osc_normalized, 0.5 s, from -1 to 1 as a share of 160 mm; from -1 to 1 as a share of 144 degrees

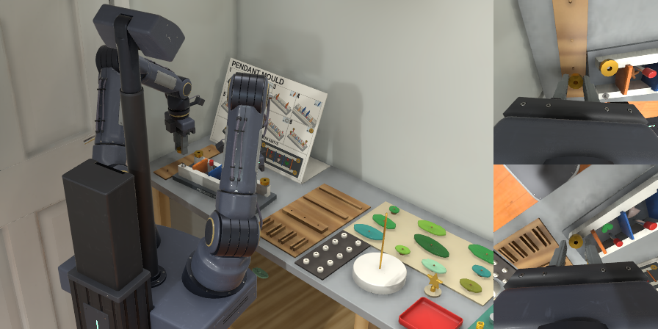R 414 -21 85, 0 0 -100, 57 82 0, 35. L 501 304 66, 0 0 -100, -32 -95 0, 27. Camera -1077 -991 1236, 71 47 -52, 55 -84 0

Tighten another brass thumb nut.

[0.004, -0.005, -0.085, 0.000, 0.000, 0.000, 0.67, -0.101, -0.093, 0.065, 0.000, 0.000, 0.393, 0.67]
